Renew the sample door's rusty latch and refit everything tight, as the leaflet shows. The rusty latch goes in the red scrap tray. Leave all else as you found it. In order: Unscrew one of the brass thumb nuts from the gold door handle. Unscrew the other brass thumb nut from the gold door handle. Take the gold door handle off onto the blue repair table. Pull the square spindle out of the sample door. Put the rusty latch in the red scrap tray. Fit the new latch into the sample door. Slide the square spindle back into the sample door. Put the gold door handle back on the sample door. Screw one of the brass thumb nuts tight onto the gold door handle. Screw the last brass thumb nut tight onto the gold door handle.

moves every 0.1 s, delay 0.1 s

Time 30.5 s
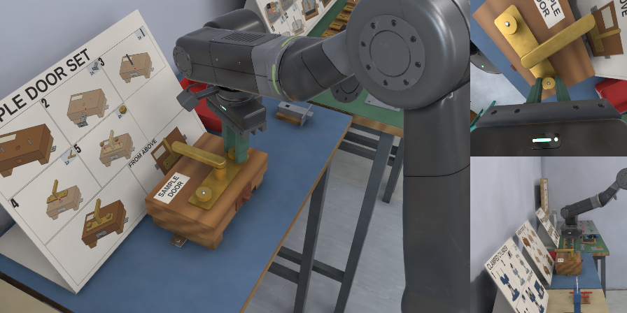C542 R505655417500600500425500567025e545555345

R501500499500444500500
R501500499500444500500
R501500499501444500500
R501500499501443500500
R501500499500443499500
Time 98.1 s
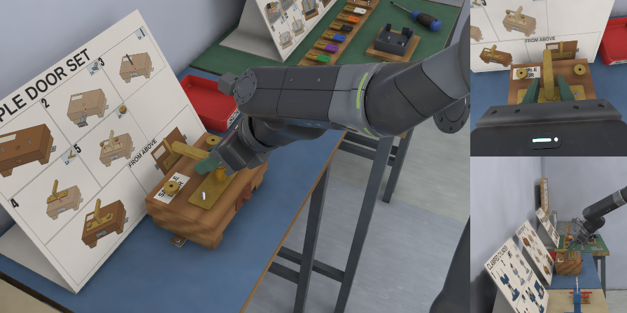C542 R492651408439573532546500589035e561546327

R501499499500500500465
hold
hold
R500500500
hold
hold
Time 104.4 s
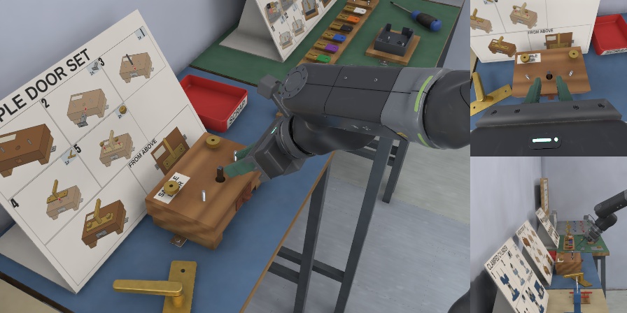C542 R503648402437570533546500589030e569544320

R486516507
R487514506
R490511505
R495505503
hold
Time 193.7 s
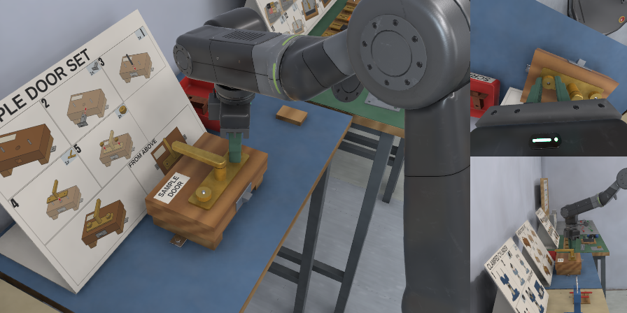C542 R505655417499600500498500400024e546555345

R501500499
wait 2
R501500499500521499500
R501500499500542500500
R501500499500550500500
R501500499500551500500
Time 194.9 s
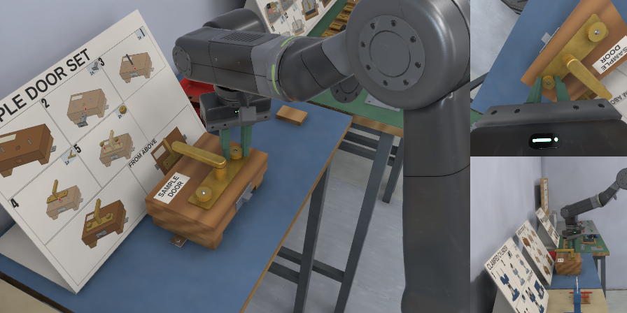C542 R505655417500600500401500488024e545555345

R501500499500551500500
R501500499500551500500
R501500499500551500500
R501500499500551501500
R501500499500550501500
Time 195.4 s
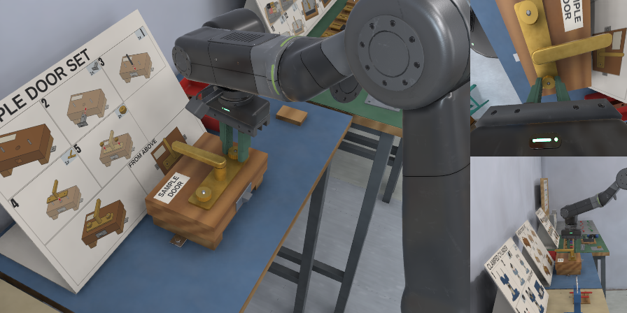C542 R505655417500600500432500574024e545555345

R501500499500550500500
R501500499500551500500
R501500499500551500500
R501500499500551500500
R501500499500551500500
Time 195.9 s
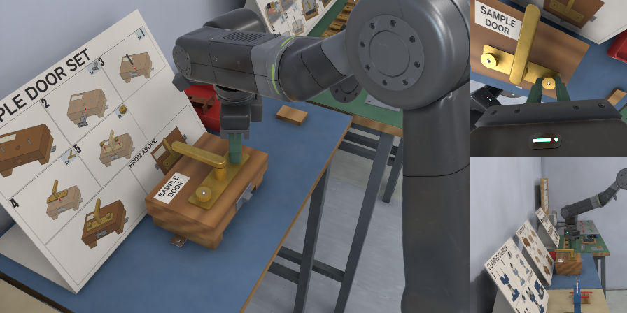C542 R505655417500600500519500598024e545555345

R501500499500548500510
R501500499500530500509
hold
hold
R501499499500496500500
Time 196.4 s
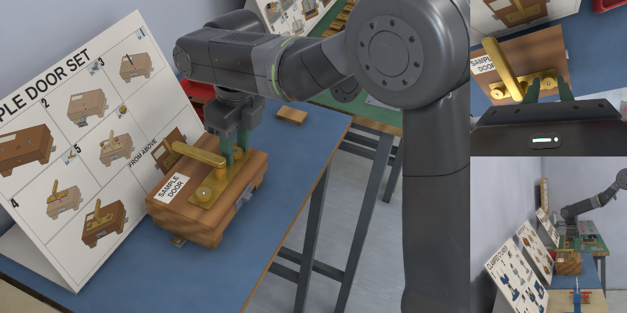C542 R505655417500600500561500580033e545555345

R501499499500477500500
R500499499500456500500
R500499499501446500500
R501499499500444500500
R501499499500444500500
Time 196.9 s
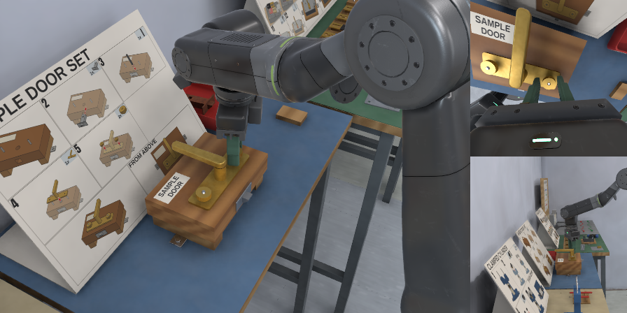C542 R505655417500600500491500600033e545555345

R501499500500444500500
R501499499500443500500
R501499499500443500500
R501499499500444500500
R501499499500444500500
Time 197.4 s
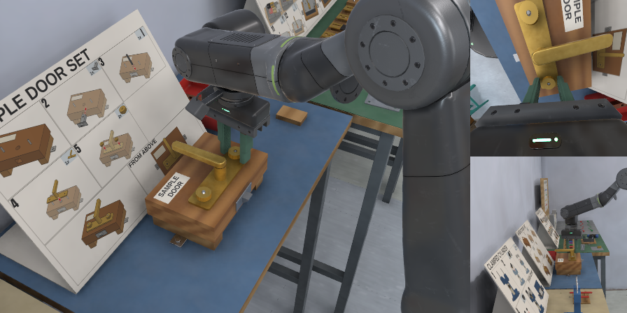C542 R505655417500600500409500542033e545555345

R501499499500444500500
R501499499500444500500
R501499499500444500500
R501500499500443500500
R501500500500443500500
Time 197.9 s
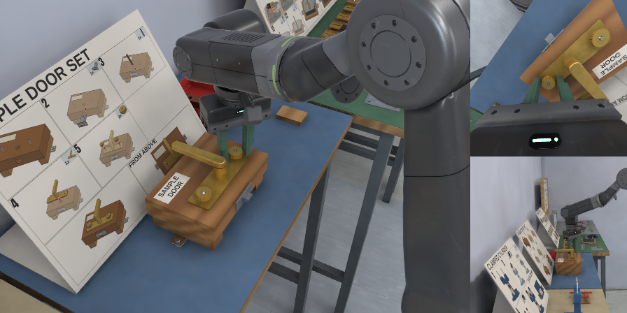C542 R505655417500600500418500442033e546555344

R501499500500444500500
R501499499500444500500
R501499499500444500500
R500499499500444500500
R500499499501444500500
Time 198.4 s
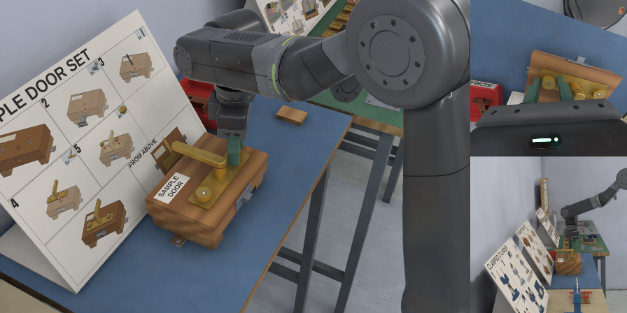C542 R505655417500600499508499400033e545555345

R501499499501443500500
R501499499500443500500
R501499499500444500500
R501500500500444500500
R501499499500444500500
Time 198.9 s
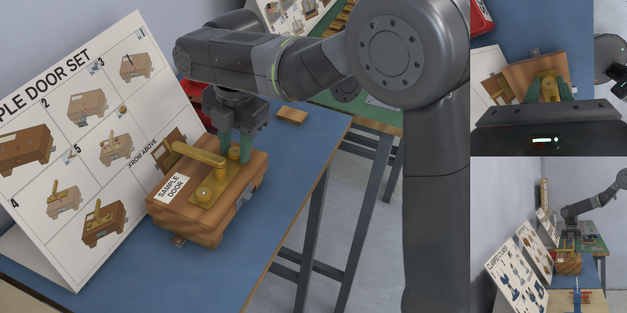C542 R505655417500600500590500457033e545555345

R501499499500444500500
R501499499501444501500
R501499499500447501500
R501499499500467500500
R500500500500488500500
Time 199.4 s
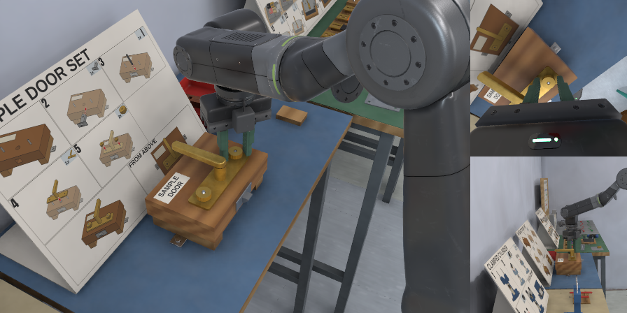C542 R505655417500600500589500545033e545555345

hold
R501499499500500500467
hold
hold
hold
hold
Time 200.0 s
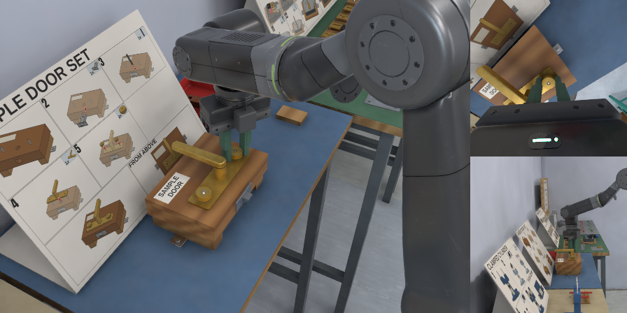C542 R505655417500600500589500546024e545555345

hold
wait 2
R501499499500523500500
R501499499500547500500
R501499499500556500500
R501499499500556500500
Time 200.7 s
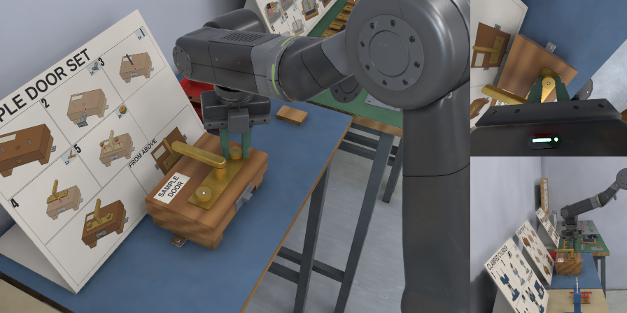C542 R505655417500600500600500494024e545555345

R501499499500556500500
R501499499500556500500
R501499499500556500500
R501499499500556500500
R501499499500557500500
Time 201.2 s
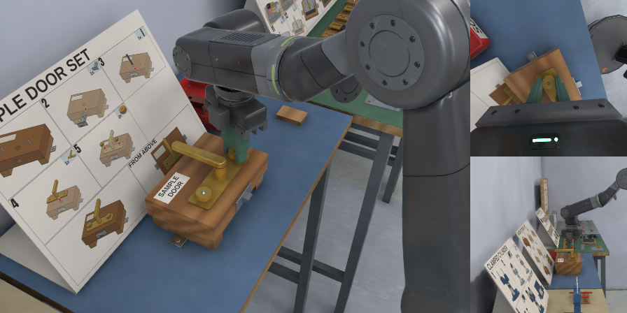C542 R505655417500600500546500411024e545555345

R501499499500557500500
R501499499500556500500
R501499499500556500500
R501499499500556500500
R501499499500557500500
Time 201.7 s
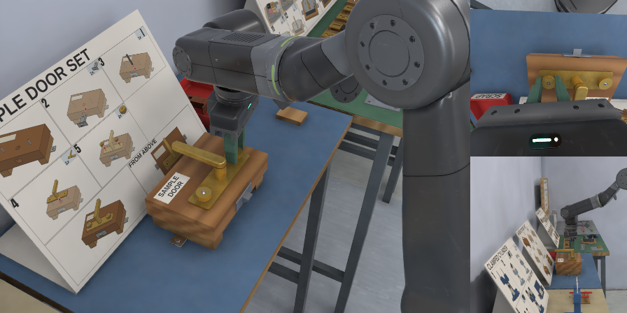C542 R505655417500600500446500416024e545555345

R501499499500557500500
R501499499500556500500
R501499498500556500500
R501499498500556500500
R501499498500556500500
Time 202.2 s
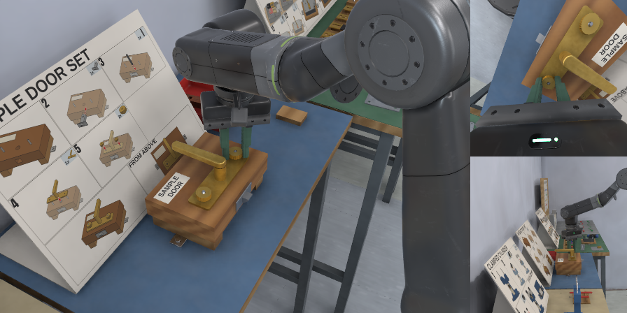C542 R505655417500600500400500505024e545555345

R501499498500557500500
R501499498500557500500
R501499498500556500500
R501499499500556501500
R500498499500556501500
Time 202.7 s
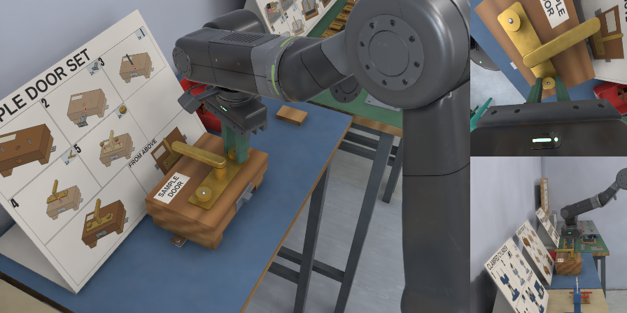C542 R505656417500600500454500589024e545555345

R500498499500557500500
R500498499500557500500
R500498499500556500500
R500498499500552500510
R500498499500533500509
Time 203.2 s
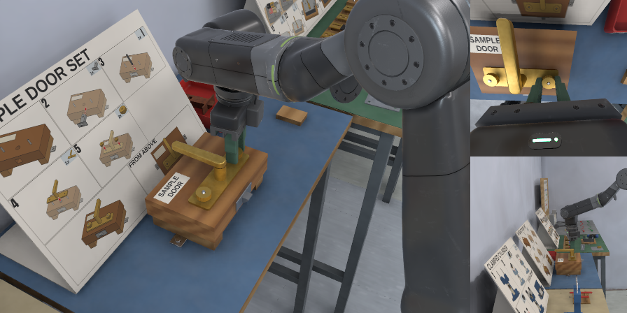C542 R505656417500600500552500586024e545555345

R500498499500513500500
R501499499
R501500499500496500500
R501500500500476500500
R501499499500455500500
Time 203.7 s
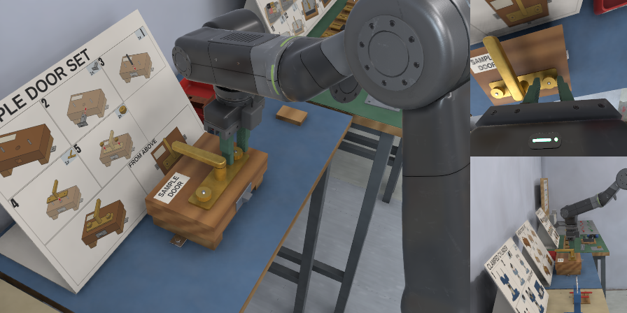C542 R505655417500600500549500587033e545555345

R501499499500446500500
R501499499500444501500
R501499499500444501500
R501499499500444500500
R501499499500443500500
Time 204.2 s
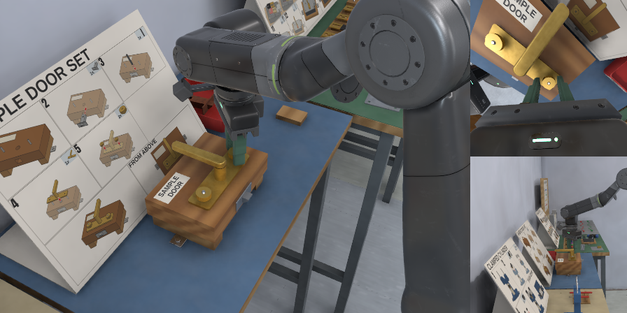C542 R505655417500600500451500587033e545555345

R501500500500443500500
R501499500500444500500
R501499499500444500500
R501499499500444500500
R501499499500444500500
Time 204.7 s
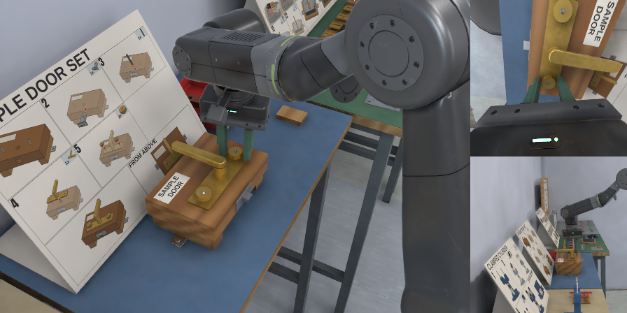C542 R505655417500600500400500501033e545555345

R500499499500444500500
R500499499500444500500
R501499499500443500500
R501499499500443500500
R501499499500444500500
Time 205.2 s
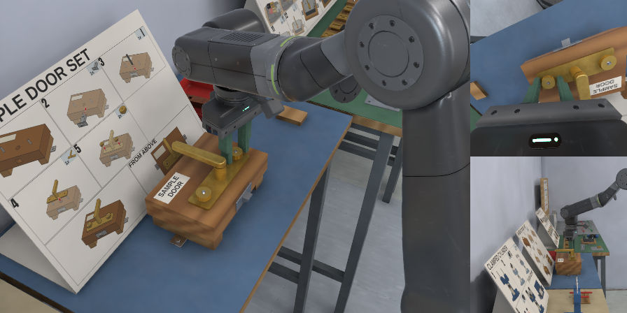C542 R505655417500600500449500414033e545555345

R501500499500444500500
R501500499500444500500
R501499499500444500500
R501499499500444501500
R501499500500444501500
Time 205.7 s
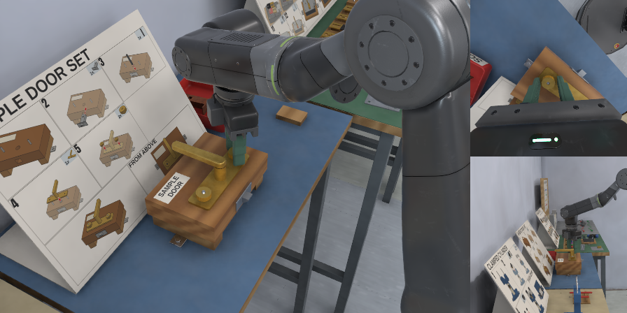C542 R505655417500600500548500412033e545555345

R501499500501443500500
R501499499501443500500
R501499498500444500500
R501499499500444500500
R500499500500444500500
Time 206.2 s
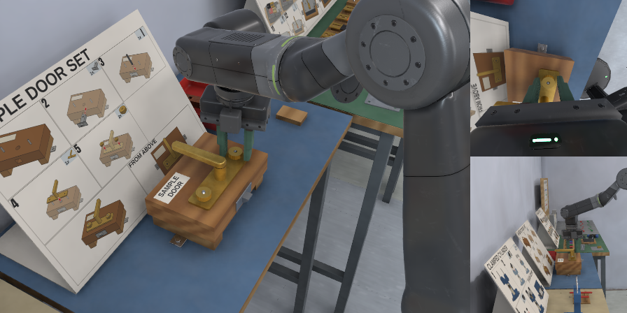C542 R505655417500600500600500498033e545555345

R501499499500448500500
R501500499500467500500
R501499499500487500500
hold
R501499499500500500467
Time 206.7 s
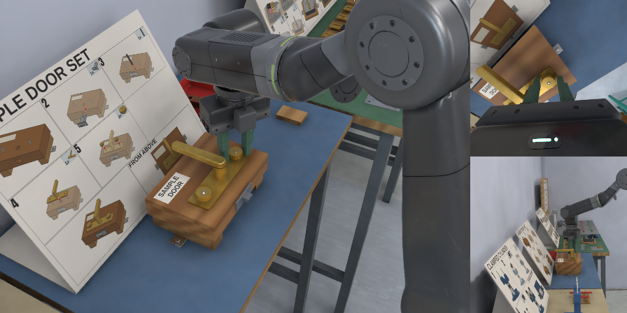C542 R505655417500600500588500547033e545555345

hold
hold
hold
hold
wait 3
R500499499500523501500
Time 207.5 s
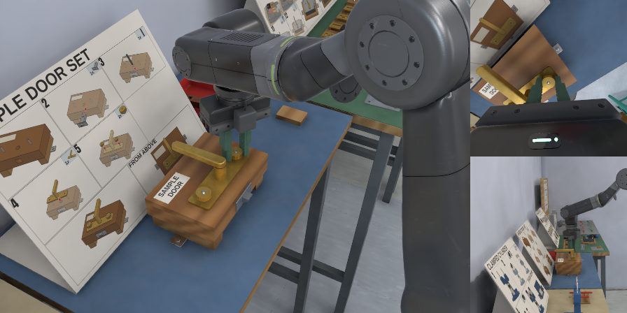C542 R505655417500600500588500547024e545555345

R500499499501547501500
R501499500501556500500
R501499500500556500500
R501499500500556500500
R501499499500556500500
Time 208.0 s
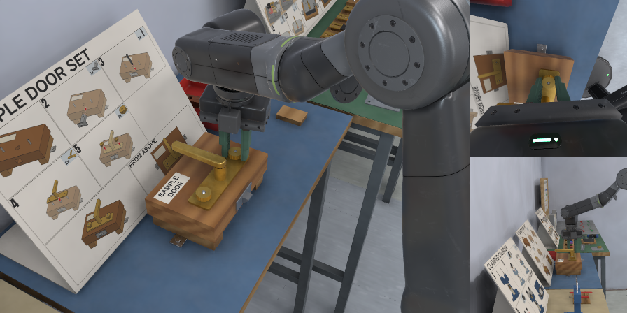C542 R505655417500600500589500455024e545555345

R501499499500557500500
R501499499500557500500
R501499499500556500500
R501499499500556500500
R501499499500556500500
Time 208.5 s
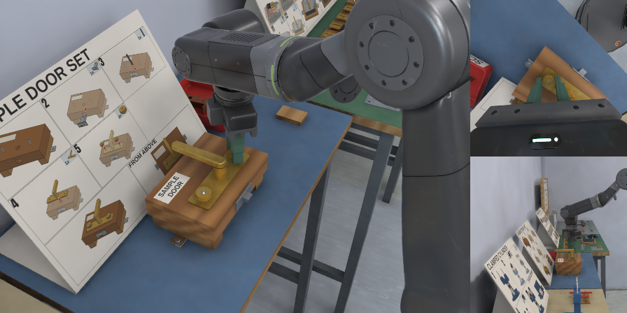C542 R505655417500600500505500400024e545555345

R501499499500556500500
R501499499500557500500
R501499499500557500500
R501499499500556500500
R501499498500556500500
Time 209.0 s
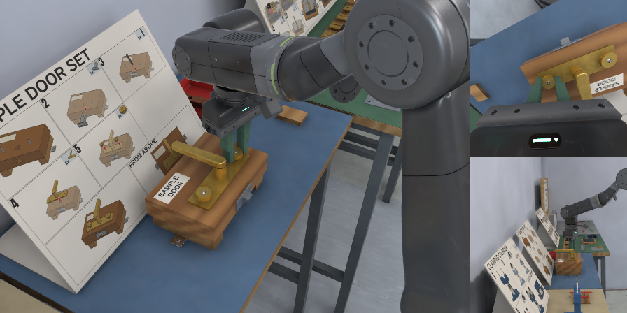C542 R505655417500600500416500445024e545555345

R501499498500557500500
R501499498500557500500
R501499498500556500500
R501499498500556500500
R501499498500556500500
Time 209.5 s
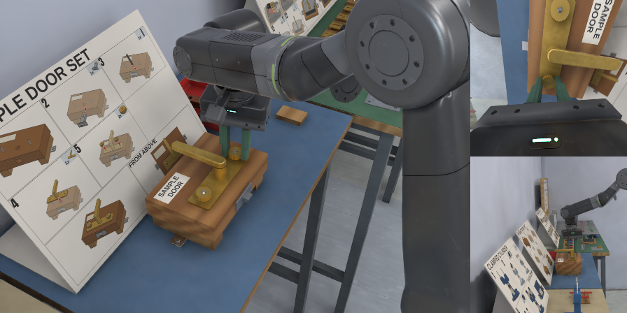C542 R505655417500600500411500545024e545555345

R501499498500556500500
R500499498500556500500
R500499498500557500500
R500499498500557500500
R500498499500556500500
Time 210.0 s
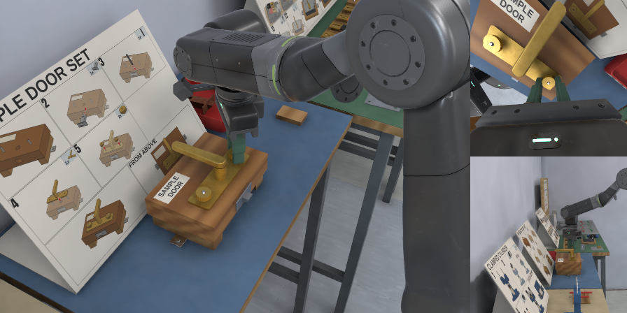C542 R505656417500600500494500600024e545555345

R500498499500556500500
R500498499500553500510
R500498499500533500509
R500498499500512500500
hold
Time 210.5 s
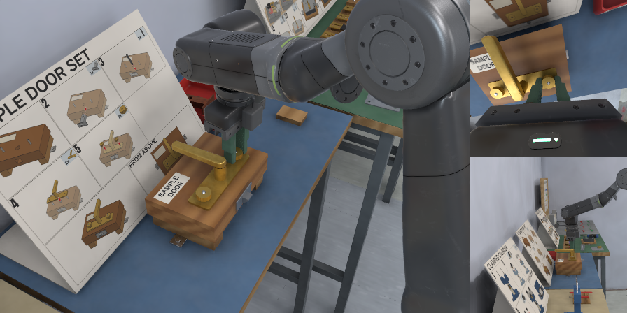C542 R505656417500600500561500579028e545555345

hold
hold
R501500500500496500500
R501500499500477500500
R501499499500456500500
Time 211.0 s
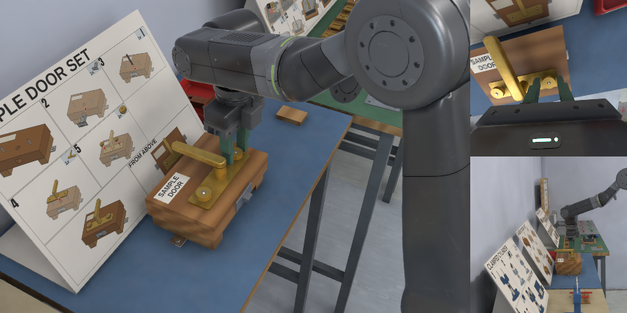C542 R505655417500600500549500587033e545555345

R501499499500446500500
R501499499500444500500
R501499499500443500500
R501499499500443500500
R501499499500444500500
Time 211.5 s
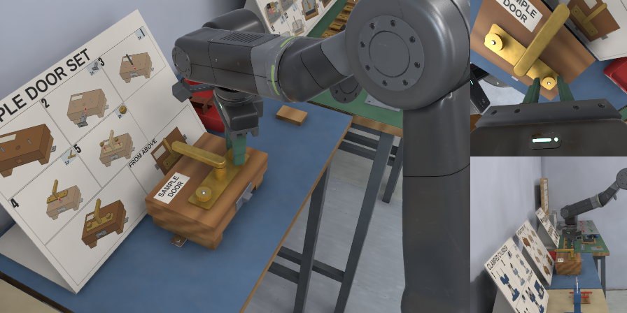C542 R505655417500600500451500587033e545555345

R501500499500444500500
R501500499500444500500
R501499499500444500500
R501499500500444500500
R501499500500444500500
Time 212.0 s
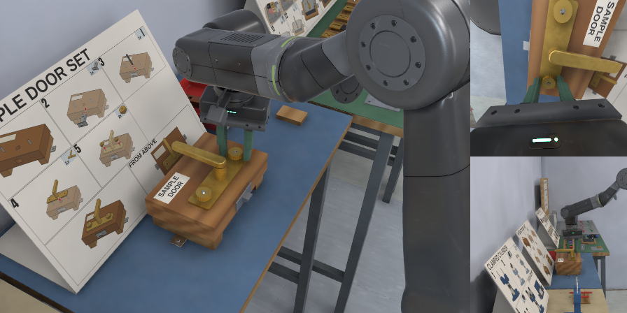C542 R505655417500600500400500502033e545555345

R501499499500443500500
R501499499500443500500
R501499499500444500500
R500499499500444500500
R500499499500444500500
